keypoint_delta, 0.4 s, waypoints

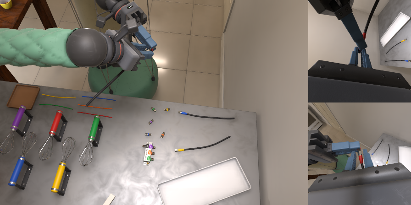R -26 593 500, 59 64 49, 63 2 -78, 22. L -9 596 524, 61 21 -76, -13 98 17, 10. Camera 1814, 0 87 49, 100 0 0

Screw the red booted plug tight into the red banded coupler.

R499501501503502496503499496 L501501500502490497499509501
